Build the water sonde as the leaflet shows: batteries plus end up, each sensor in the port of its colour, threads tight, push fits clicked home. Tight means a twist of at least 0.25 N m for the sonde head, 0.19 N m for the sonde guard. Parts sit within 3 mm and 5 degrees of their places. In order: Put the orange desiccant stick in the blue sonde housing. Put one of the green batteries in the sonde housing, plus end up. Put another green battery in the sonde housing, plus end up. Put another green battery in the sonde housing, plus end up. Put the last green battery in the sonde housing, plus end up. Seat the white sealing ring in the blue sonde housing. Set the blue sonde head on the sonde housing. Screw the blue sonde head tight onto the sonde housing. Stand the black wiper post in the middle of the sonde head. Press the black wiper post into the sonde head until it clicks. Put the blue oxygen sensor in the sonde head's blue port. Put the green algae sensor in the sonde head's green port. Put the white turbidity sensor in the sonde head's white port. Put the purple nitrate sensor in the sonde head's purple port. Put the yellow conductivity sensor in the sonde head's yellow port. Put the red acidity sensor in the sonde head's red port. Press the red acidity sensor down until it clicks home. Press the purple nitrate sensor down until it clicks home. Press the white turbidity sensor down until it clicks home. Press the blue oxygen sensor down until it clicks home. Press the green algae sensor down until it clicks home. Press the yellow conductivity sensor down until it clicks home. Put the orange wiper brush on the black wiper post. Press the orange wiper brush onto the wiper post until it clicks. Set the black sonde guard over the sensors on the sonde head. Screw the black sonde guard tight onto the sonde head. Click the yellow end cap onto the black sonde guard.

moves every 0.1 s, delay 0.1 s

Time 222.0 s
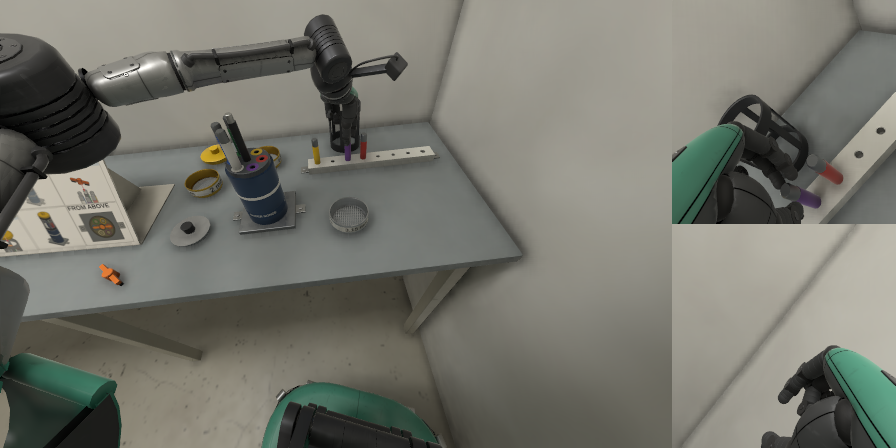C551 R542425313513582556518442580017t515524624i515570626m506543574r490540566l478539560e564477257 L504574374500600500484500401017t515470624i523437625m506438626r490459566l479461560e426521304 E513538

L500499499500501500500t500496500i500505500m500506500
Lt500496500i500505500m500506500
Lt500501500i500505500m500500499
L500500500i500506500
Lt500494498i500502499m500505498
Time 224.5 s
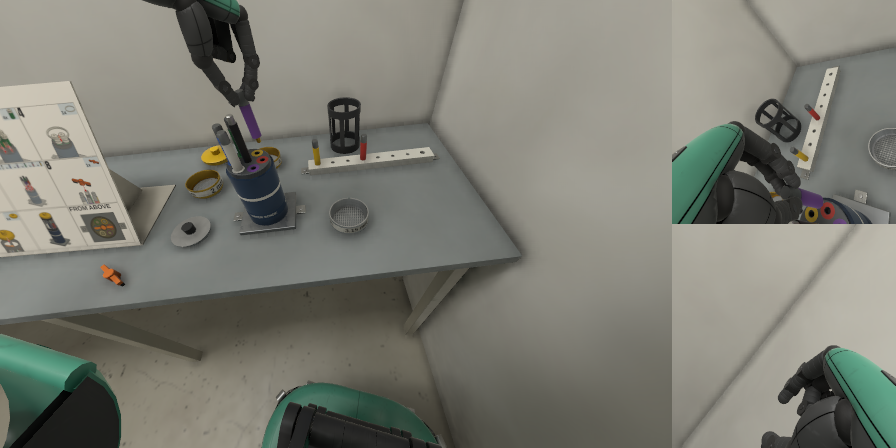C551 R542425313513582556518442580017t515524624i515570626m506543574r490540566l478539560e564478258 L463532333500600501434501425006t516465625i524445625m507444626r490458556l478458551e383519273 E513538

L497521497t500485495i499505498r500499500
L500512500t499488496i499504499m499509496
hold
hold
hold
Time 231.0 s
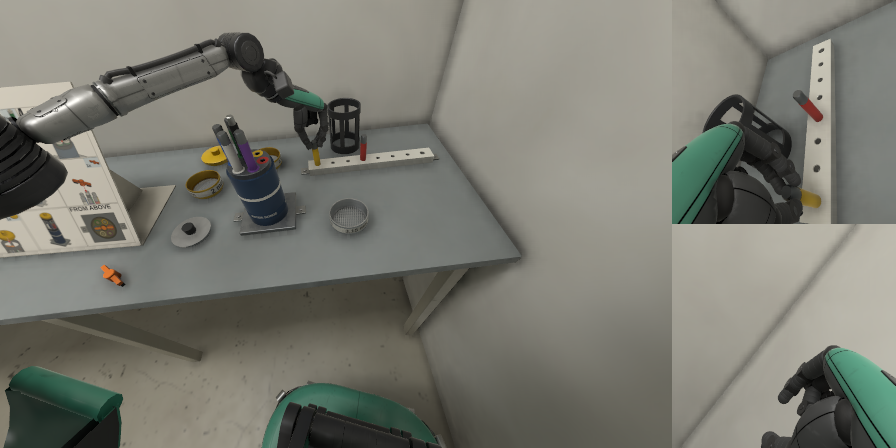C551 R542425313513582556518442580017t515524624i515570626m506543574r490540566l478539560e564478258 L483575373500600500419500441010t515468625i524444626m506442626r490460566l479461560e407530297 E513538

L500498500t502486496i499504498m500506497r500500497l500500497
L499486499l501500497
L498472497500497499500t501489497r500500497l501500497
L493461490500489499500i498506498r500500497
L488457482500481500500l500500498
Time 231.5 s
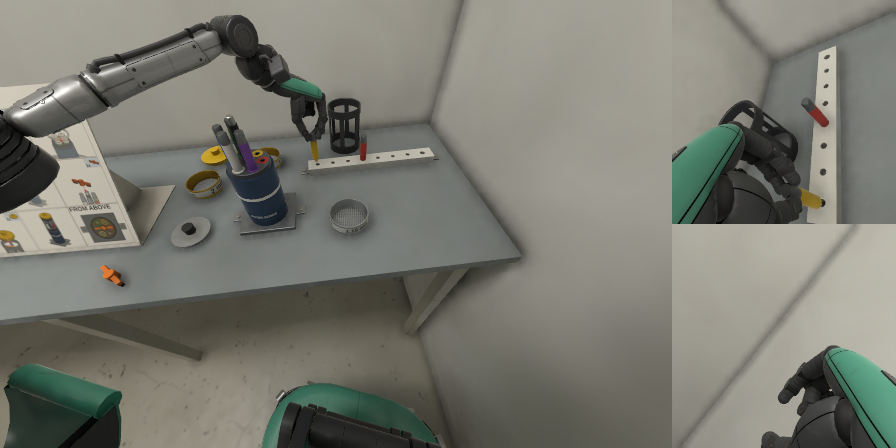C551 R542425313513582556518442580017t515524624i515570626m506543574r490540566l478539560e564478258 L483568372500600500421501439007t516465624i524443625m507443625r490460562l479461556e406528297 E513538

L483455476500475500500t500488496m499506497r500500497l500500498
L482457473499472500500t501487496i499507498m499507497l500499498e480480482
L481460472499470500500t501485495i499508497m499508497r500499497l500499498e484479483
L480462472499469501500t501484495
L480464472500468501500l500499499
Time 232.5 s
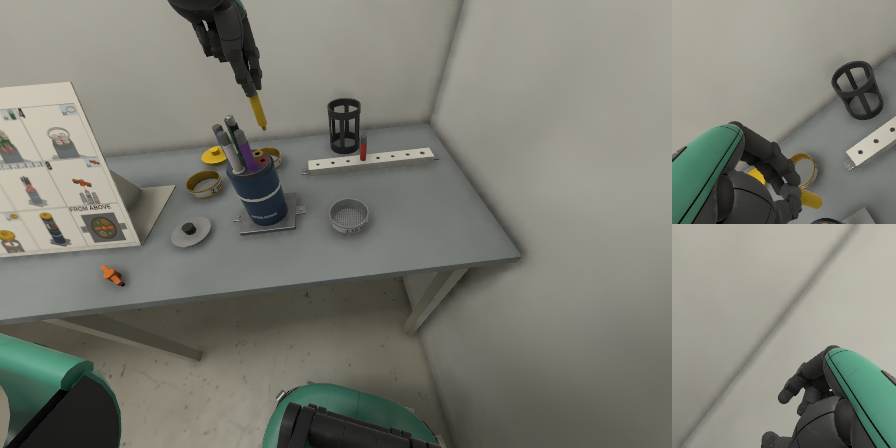C551 R542425313513582556518442580017t515524624i515570626m506543574r490540566l478539560e564478258 L464532346501600501510501401006t515464624i524444625m506443625r490458557l478459551e393513284 E513538

L490515486499485501500e495500495
L496522494
L500517499
hold
hold
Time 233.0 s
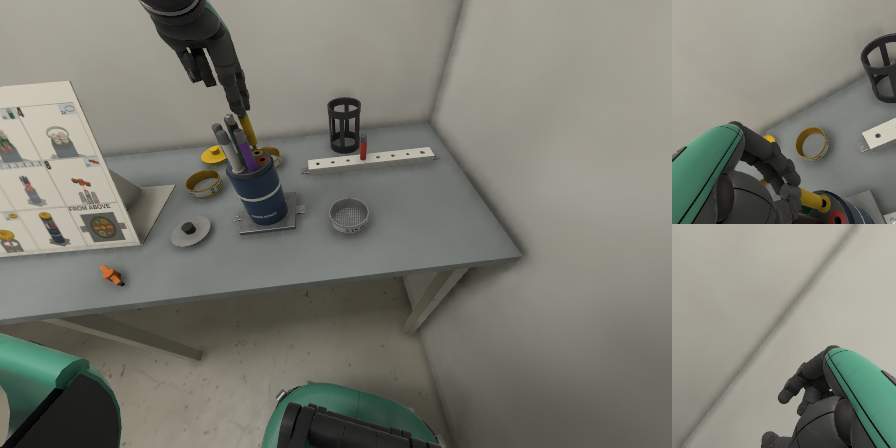C551 R542425313513582556518442580017t515524624i515570626m506543574r490540566l478539560e564478258 L460539341500600500528500404006t515464624i524444625m506443625r490458556l478458551e391513282 E513538

hold
L500501500
L501504500500500501500
L501506500
L501505500500500501500
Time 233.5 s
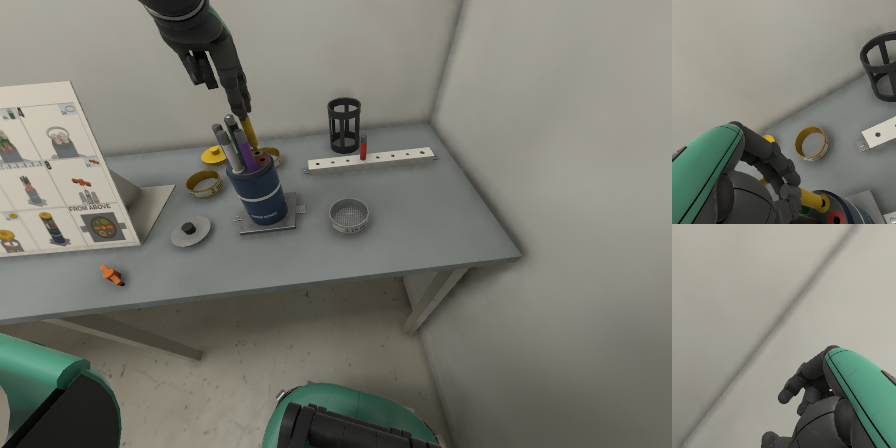C551 R542425313513582556518442580017t515524624i515570626m506543574r490540566l478539560e564478258 L460540341499600500528500404006t515464624i524444625m506443625r490458556l478458551e392513282 E513538

L500504501
L499503501
hold
L499501500
L500501500
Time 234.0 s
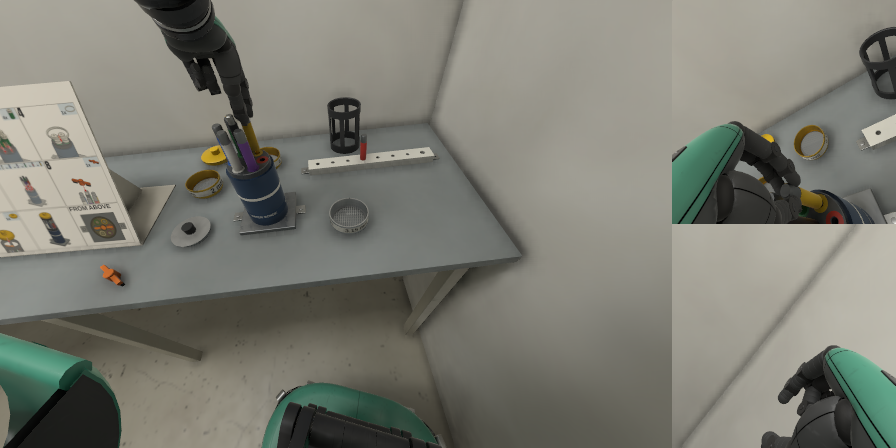C551 R542425313513582556518442580017t515524624i515570626m506543574r490540566l478539560e564478258 L460542341499600500528500404006t515464624i524444625m506443625r490458556l478458551e391514282 E513538

L500503500
L500504500
L500506499
L500505499
L500503499
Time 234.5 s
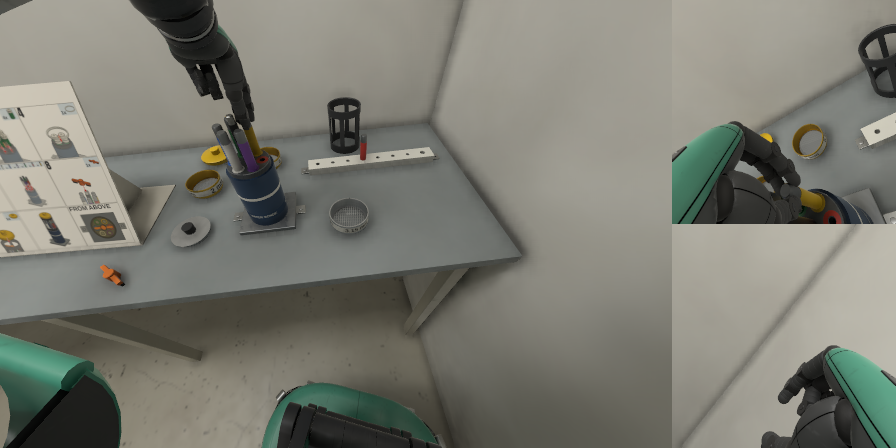C551 R542425313513582556518442580017t515524624i515570626m506543574r490540566l478539560e564478258 L460544341499600500528501404006t515464624i524444625m506443625r490458556l478458551e391514282 E513538

L500500500
hold
hold
hold
hold
hold
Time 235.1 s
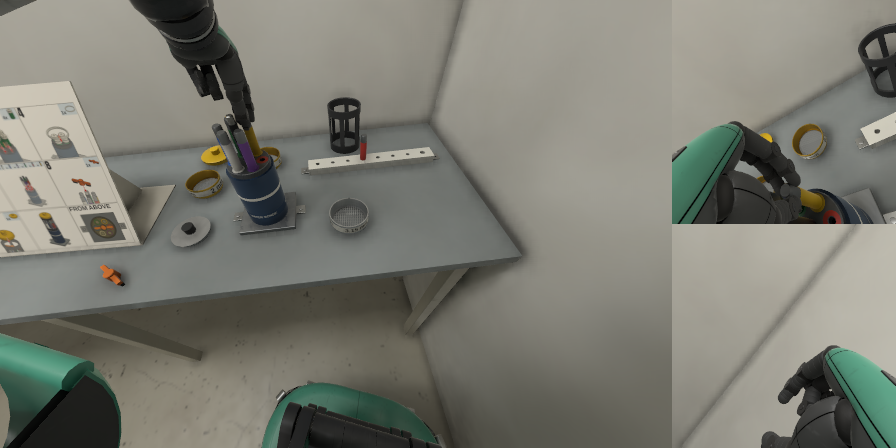C551 R542425313513582556518442580017t515524624i515570626m506543574r490540566l478539560e564478258 L460544341499600500528501404006t515464624i524444625m506443625r490458556l478458551e391515282 E513538

L500500500500499500500t500490497i499505499m500505498
Lt500498499i500501499m500501499
Lt500501500i500499500m500499500
L500500500500501500500t500501500i500498500m500499500
Lt500502500i500498500m500498500
L500498499t500502500i500498500m500498500
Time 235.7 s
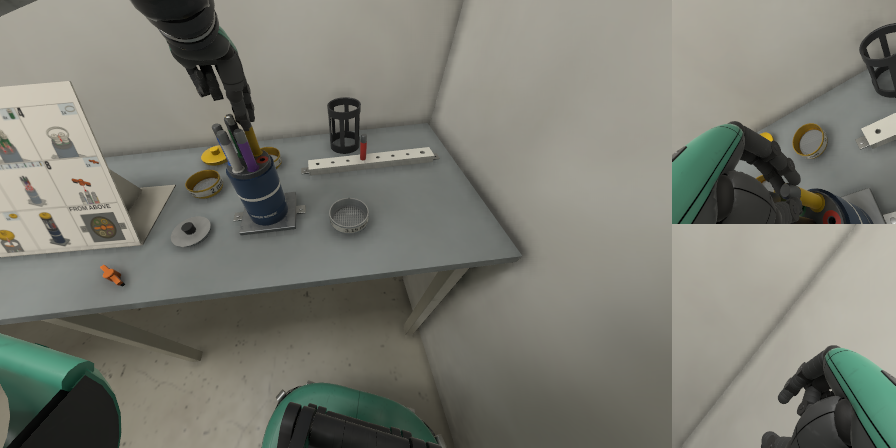C551 R542425313513582556518442580017t515524624i515570626m506543574r490540566l478539560e564478258 L460544341499600500528501404010t515466624i525442625m506441626r490458556l478458551e391515282 E513538

L500495499t500503500i500498500m500497500
L500491500t500501500i500497500m500497500r500501502l500501501
L502481501i499498500r500501504l500501503
L506473504500501499500l501502506
L520479513500505499500r500501506l501501503
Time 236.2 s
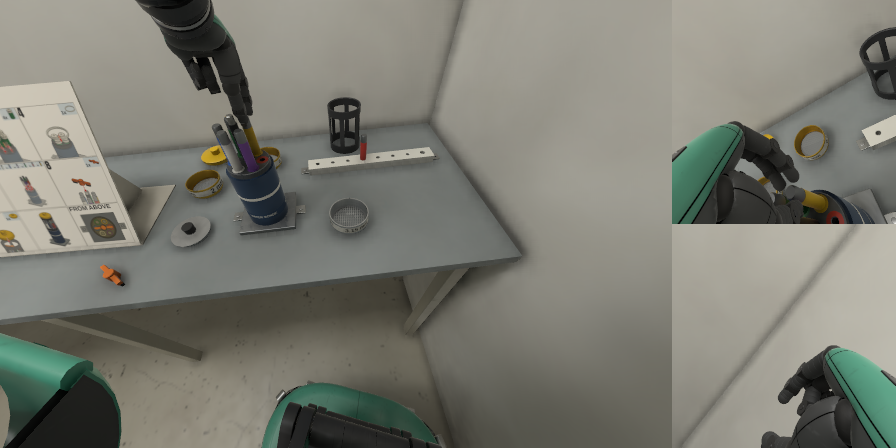C551 R542425313513582556518442580017t515524624i515570626m506543574r490540566l478539560e564478258 L460540341499600500528501404016t515469624i524438625m506438625r490459558l478459552e392513283 E513538

L535493523500509500500t500503500i500497500m500498500l500500502
L544507529500510500500m500497500r500501505l500500502e531494524
L545514530501510500500i500497500r500500502e531496522
L544519529501511500500r500500502e531501521
L543522528501511500500l500500502e532503520
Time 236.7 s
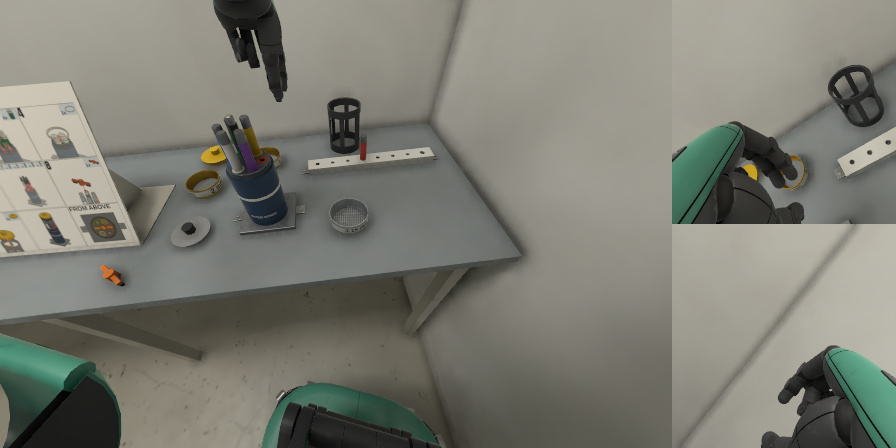C551 R542425313513582556518442580017t515524624i515570626m506543574r490540566l478539560e564478258 L477538352499600500515500401021t515471624i524435625m506435625r490460565l478460557e405510292 E513538

L542525528501510499500e532506519
L541526528501510499500
L540528527500510499500l501501501
L539529526501510500500
L537532524501509500500
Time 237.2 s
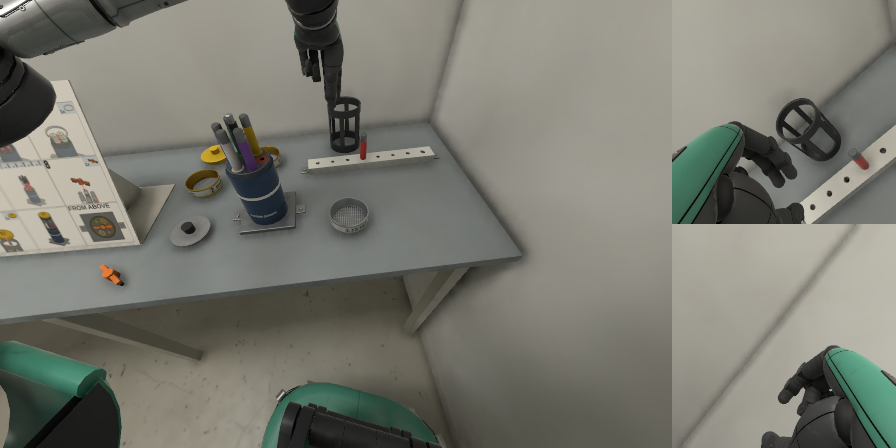C551 R542425313513582556518442580017t515524624i515570626m506543574r490540566l478539560e564477257 L498549366499600499497499400022t515471624i524435625m506434626r490460566l478460559e422512301 E513538

L533534522501508499500
L524532517501506499500
L515527511e515511504
L507516505501501500500e507504501
hold
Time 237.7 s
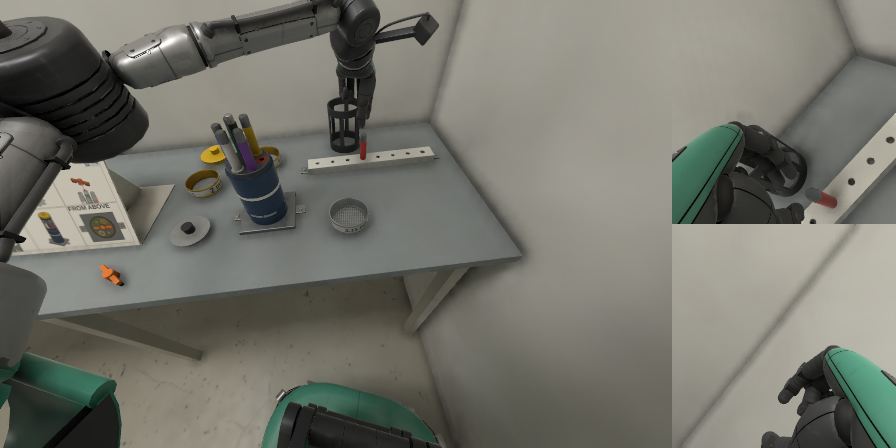C551 R542425313513582556518442580017t515524624i515570626m506543574r490540566l478539560e564477257 L513565375499600500485500401022t515471624i524435625m506434626r490460566l479461560e435520306 E513538

hold
hold
L500509499
L500518498500500499500
L500522498
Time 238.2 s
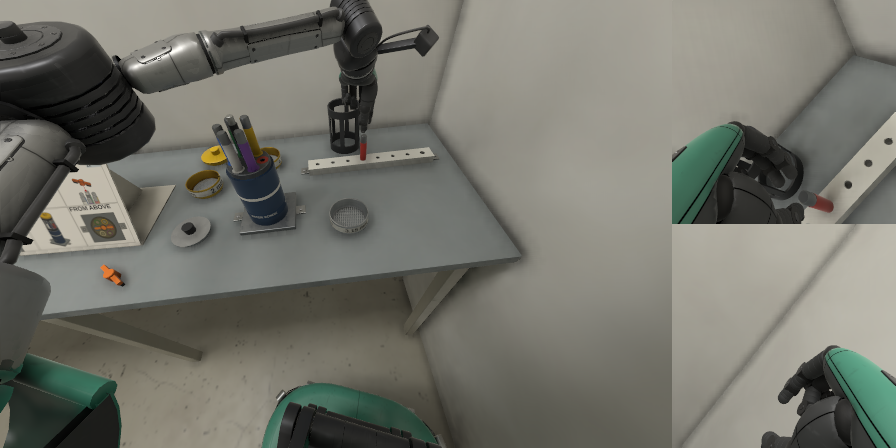C551 R542425313513582556518442580017t515524624i515570626m506543574r490540566l478539560e564478258 L513567376500600501484501401022t515471624i524435625m506434626r490460566l479461560e436521306 E513538

L500518499t500498500i500502500m500503500
L500511500t500495500i500505500m500506500
L500504500500499500500
Lt500496500i500505500m500506500
L500499499500501500500t500496500i500505500m500506500
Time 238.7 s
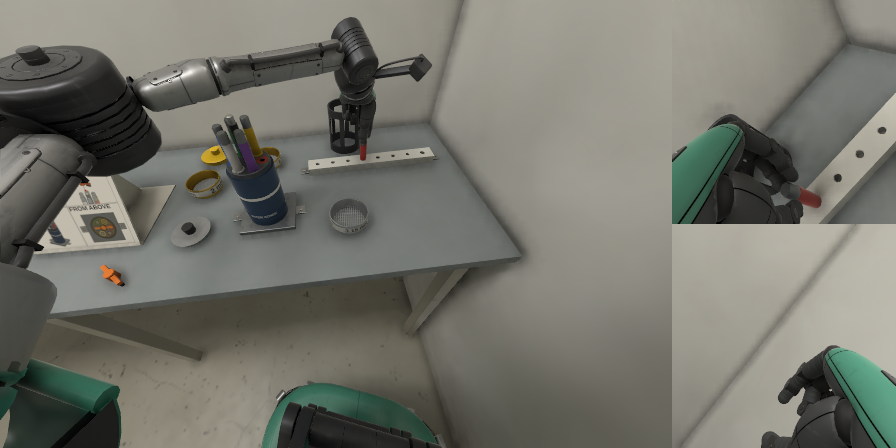C551 R542425313513582556518442580017t515524624i515570626m506543574r490540566l478539560e564478258 L513575376500600500485500401014t515468624i524439625m506439626r490460566l479461560e435524306 E513538

Lt500496500i500505500m500506500
Lt500501500i500506500m500500499
Lt500495498i499502499m500503498
Lt501487496i499503498m500506497r500500498l500500498
L500498500t502485496i499503498r500500497
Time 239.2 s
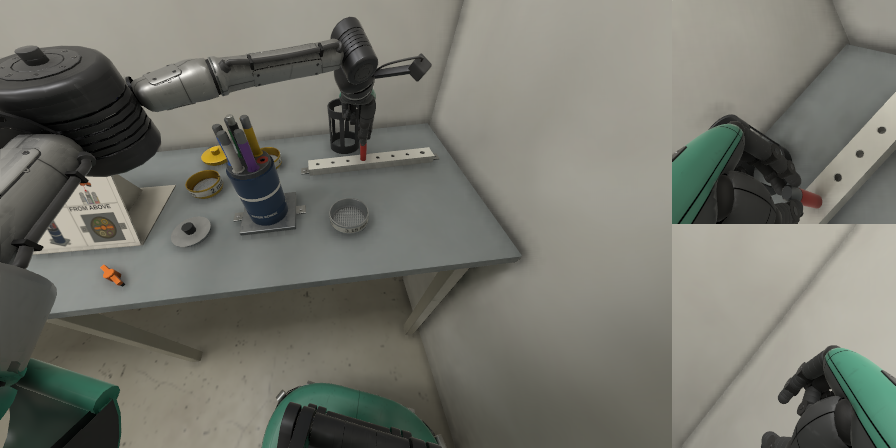C551 R542425313513582556518442580017t515524624i515570626m506543574r490540566l478539560e564478258 L513575375500600500484500401009t515468625i524444626m506443625r490460566l479461560e435524306 E513538

L499486499t501487496i499505498r500500497l501500497
L496472496500502500500m499507497r500500497
L487462489500506500500r500500497l501499498e481482495
L477460482500510500500r500500497l500500498
L470461477500513500500i498506498r500500497l500500498
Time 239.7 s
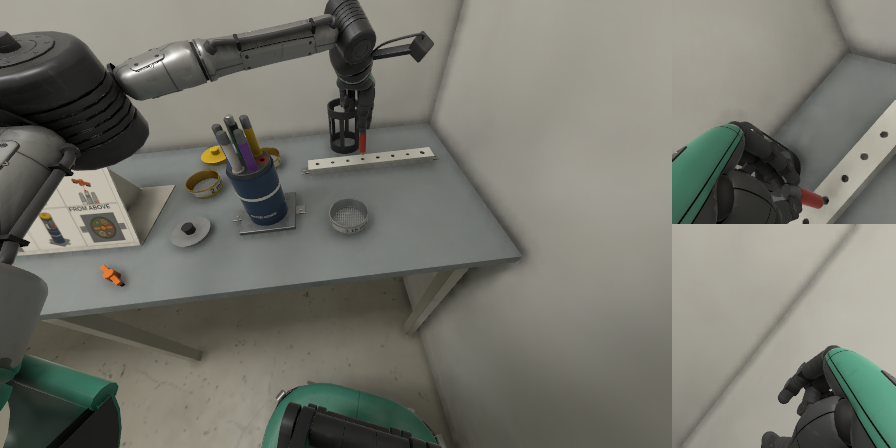C551 R542425313513582556519442580017t515524624i515570626m506543574r490540566l478539560e564477258 L510564373500600501479501402007t516465624i524443625m506443626r490460561l479460555e428518304 E513538

L467463474499515500500t501486495i498507497m499508496r500500497l500500498
L465466472499517500500t501484495i498508497m499509496l500499498
L464468472499517500500t501484494i499509497r500499498l500499498
L463469471500517500500e460495477
L463470470499517500500l500499499
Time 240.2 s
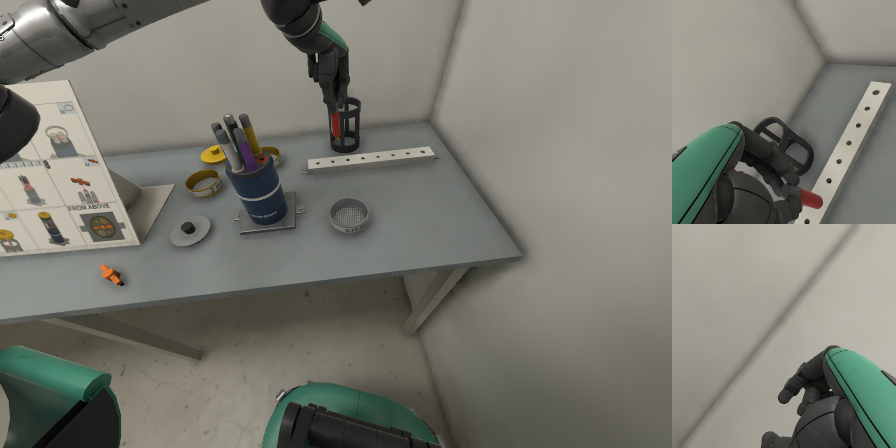C551 R542425313513582556518442580017t515524624i515570626m506543574r490540566l478539560e564477258 L495548361501600501456501410006t516464624i524443625m505444625r490460558l479460552e410516297 E513538

L462472469499518500500r499499499l500499499
L462474469499518500500
L461476469500519500500
L460480469499519501500t500485495r500498499
L462491470499518501500
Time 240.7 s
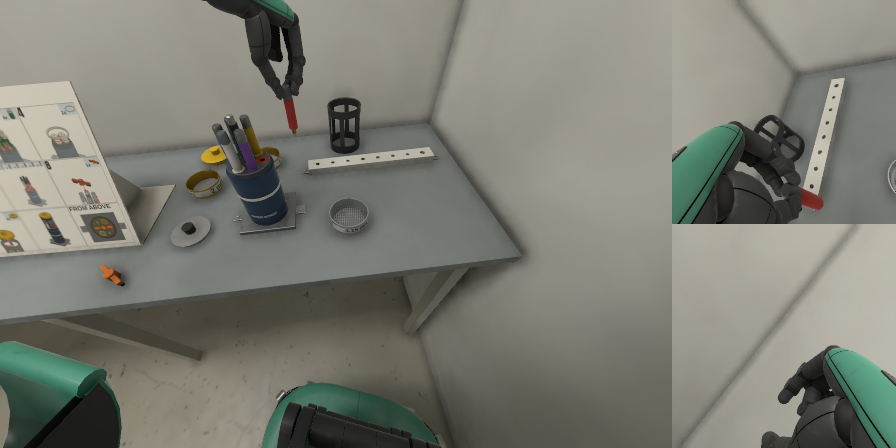C551 R542425313513582556518442580017t515524624i515570626m506543574r490540566l478539560e564478258 L476534346501600501431501427006t516464624i524443625m505444625r490459557l478458551e393517285 E513538

L467503474499516500500
L479516484499510500500
L492522493
L499518499
hold
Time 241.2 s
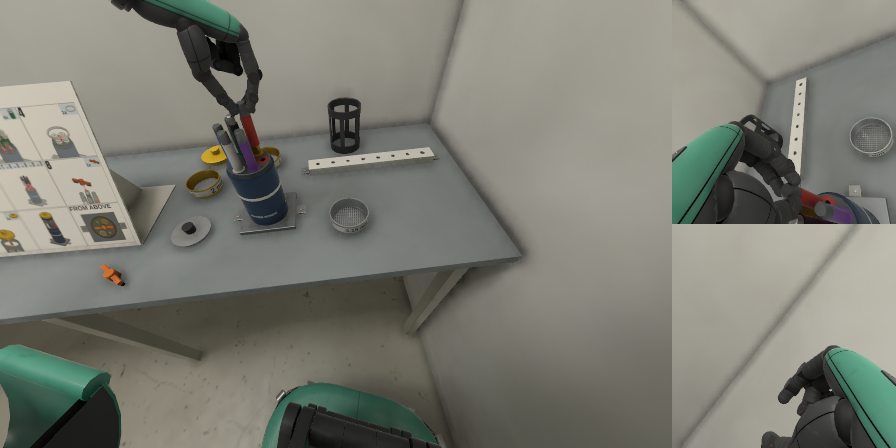C551 R542425313513582556518442580017t515524624i515570626m506543574r490540566l478539560e564478258 L463537336500600500417501444006t515464624i524443625m505444625r490457556l478458551e383523274 E513538

hold
hold
hold
L502501499501500502500
L505503499502500503500
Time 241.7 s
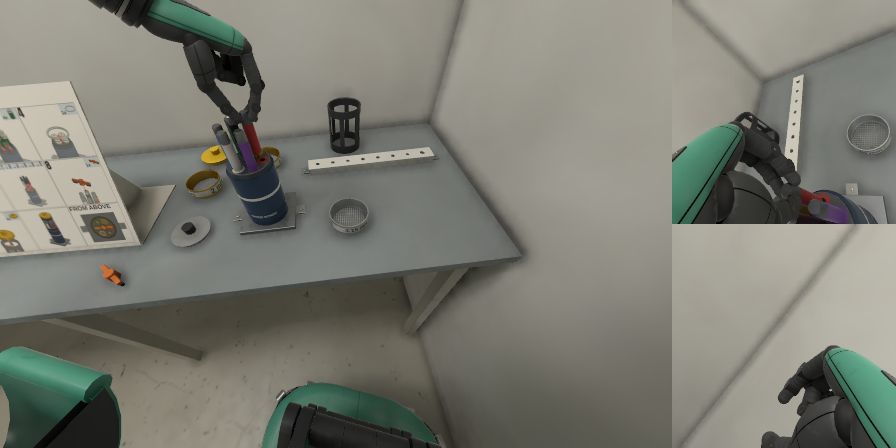C551 R542425313513582556518442580017t515524624i515570626m506543574r490540566l478539560e564478258 L463539336500600500417500444006t515464624i524443625m505444625r490457556l478458551e383523274 E513538

L506503498503500504500
L504503499
L502503500
L500503501
L500502501
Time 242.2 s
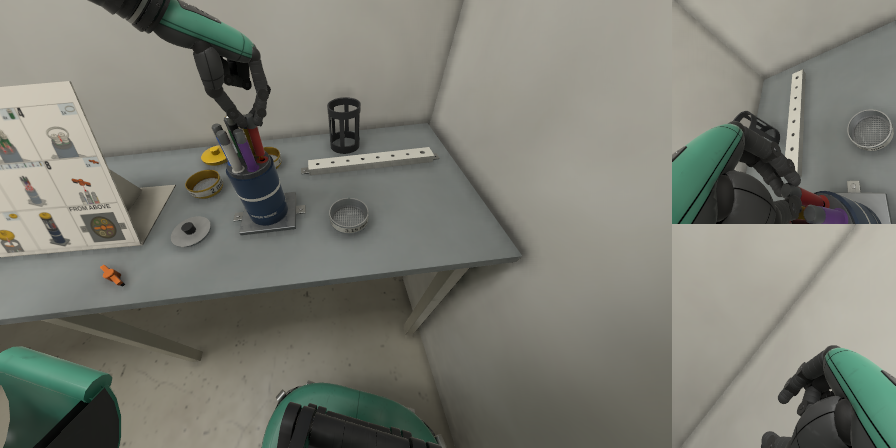C551 R542425313513582556518442580017t515524624i515570626m506543574r490540566l478539560e564478258 L464541336496600503418498443006t515464624i524443625m505444625r490457556l478458551e383523275 E513538

L500502501
L500502500
L500503500
L500505499
L500506499
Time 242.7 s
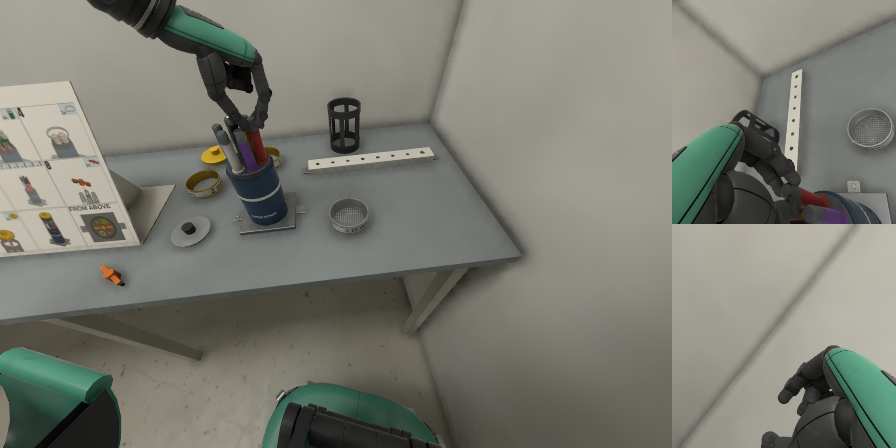C551 R542425313513582556518442580017t515524624i515570626m506543574r490540566l478539560e564478258 L464542336496600503418498443006t515464624i524443625m505444625r490457556l478458551e383523274 E513538

L500505499
hold
L500499500
hold
hold
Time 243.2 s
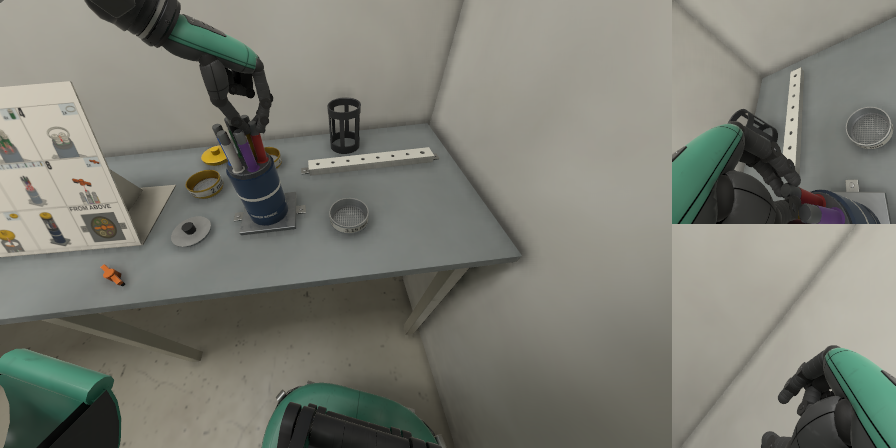C551 R542425313513582556518442580017t515524624i515570626m506543574r490540566l478539560e564478258 L464544336496600503418498444006t515464624i524443625m505444625r490457556l478458551e383524274 E513538

hold
hold
Lt499484494i497509496
Lt499485495m500507497
L500500500t500493498i499504499m500503499
L500500500500499500500t501500500i501500500m500501500
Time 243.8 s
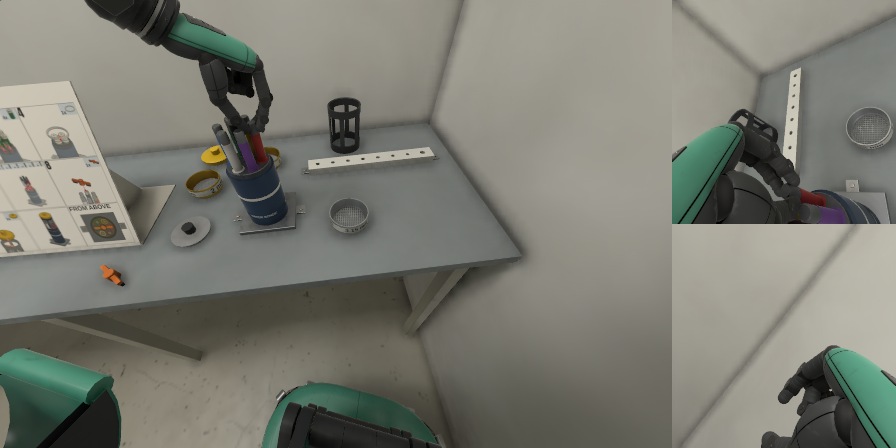C551 R542425313513582556518442580017t515524624i515570626m506543574r490540566l478539560e564478258 L464544336496600503417498444006t514464624i523444625m505444626r490457556l478458551e383524274 E513538

Lt501501500i501499500m500499500
L500500500500500500500t501501500i500498500m500498500
L500500500500501500500t500502500i500498500m500498500
L500499500t500503500i500497500m500497500
L501497500
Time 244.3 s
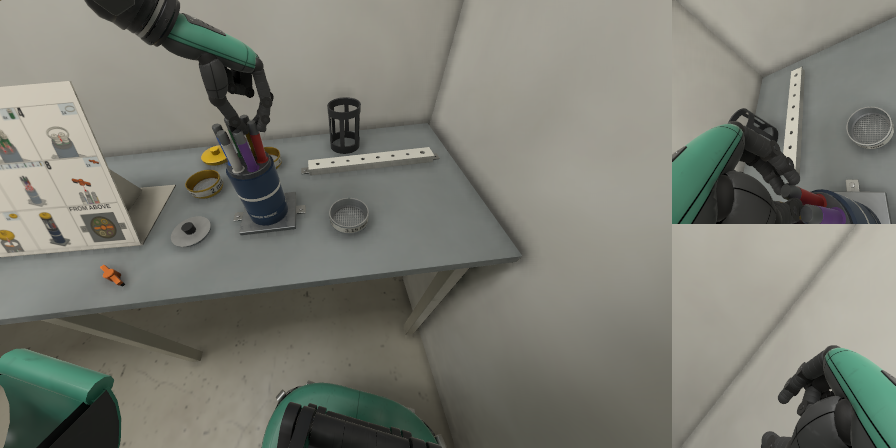C551 R542425313513582556518442580017t515524624i515570626m506543574r490540566l478539560e564478258 L464544336496600503418498443011t515467624i524441625m505442626r490457556l478458551e383524274 E513538

L501493500t500501500i500497500m500497500r500501501l500501501
L500492499t500499500r500500503l500501504
L500492499t500499500m501498499r500501503l500501503
L500493500r500502507l501501506
L500494500t500499500i499500500m501501500
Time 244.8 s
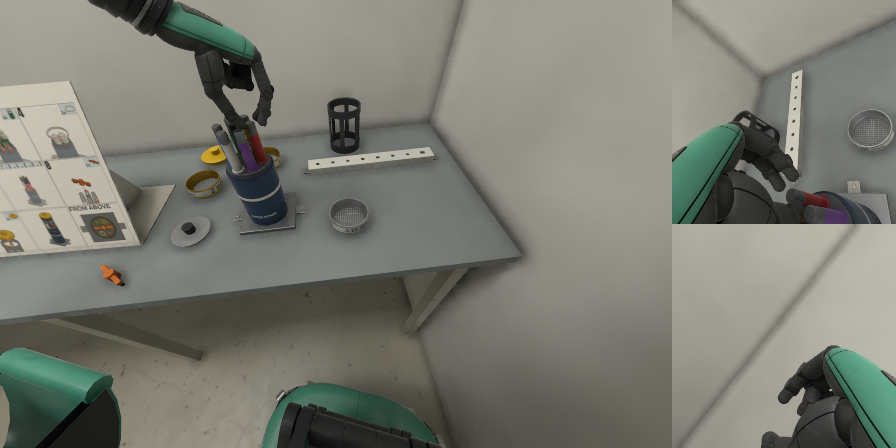C551 R542425313513582556518442580017t515524624i515570626m506543574r490540566l478539560e564478258 L464541336496600503417498444016t515469624i524438625m506438626r490458559l478460554e383523275 E513538

L500495500t500495500i499505500m500505500r500501506l501501504
hold
L500497500t500495500i500505500m500505500
Lt500495500i500505500m500505500
L500498500t500496500i500505500m500505500
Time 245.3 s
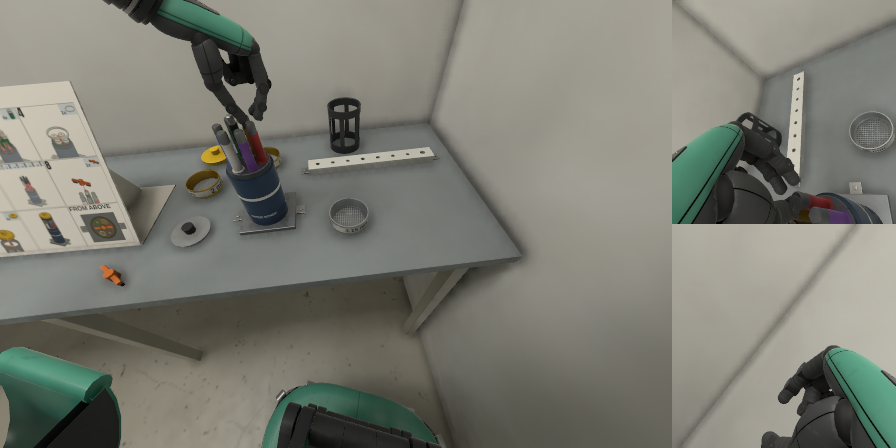C551 R542425313513582556518442580017t515524624i515570626m506543574r490540566l478539560e564478258 L464539336496600503417498444006t515464624i523442625m506443625r490460566l479461559e384523275 E513538

L500498500t500495500i500506500m500505500
Lt500499499i500501499m500501499
Lt500492497i499504498m500504498r500500499l500500499
L500499499t501485494i498507497m499507496r500500497l500500498
Lt502479491i498511496m499510495l501500497
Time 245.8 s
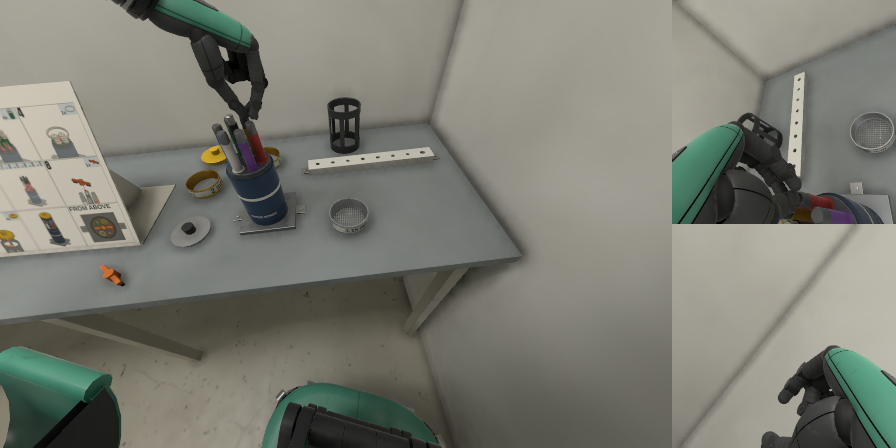C551 R542425313513582556518442580017t515524624i515570626m506543574r490540566l478539560e564478258 L464538336496600503418498443000t515458624i523448625m506448625r490460566l479461559e384522276 E513538

Lt501489496i499506498m500506498r500500497l501499497
L499501500499500499500t500498500i500501500m500501500r500500497
L498504500497500496500i499501500m500501500r500500497l500500498
L497507500497500496500l500500498
L498509500t500497499r500499498l500499499
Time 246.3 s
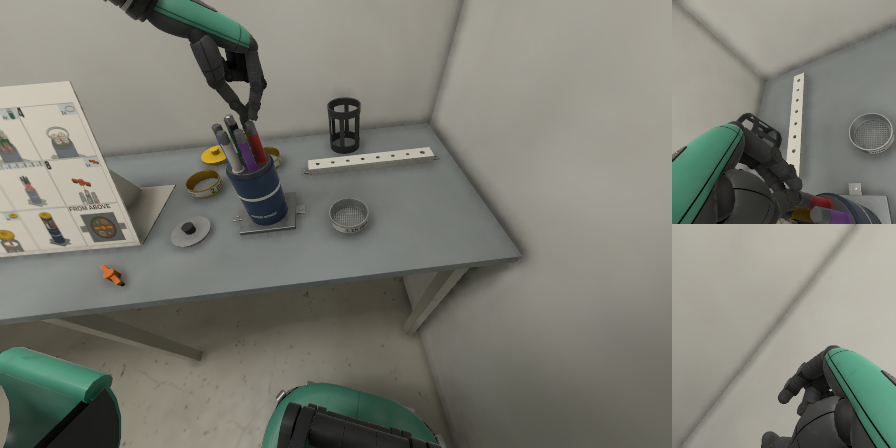C551 R542425313513582556518442580017t515524624i515570626m506543574r490540566l478539560e564478258 L464539336498600501417499444000t515457624i524449625m506449625r490460561l479460555e384523275 E513538

L500511499r500498499l500499500
L501515499t501493498i499503499m500503499r500499500l500500501
L500516500r500500501
L499516501
Lr500500501l500500501
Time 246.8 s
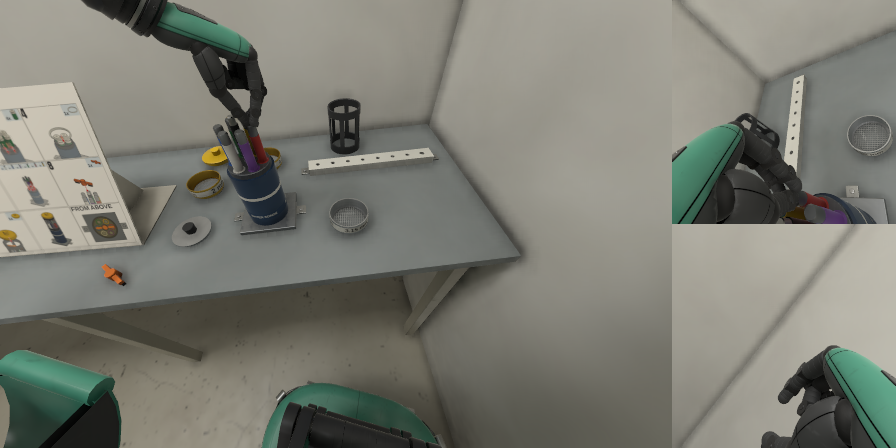C551 R542425313513582556518442579017t515524624i515570626m506543574r490540566l478539560e564478259 L464541337500600502417501444000t515458624i523449625m506451624r490459560l478460555e383524275 E513538

hold
hold
L500508501
L500495501
L497490494
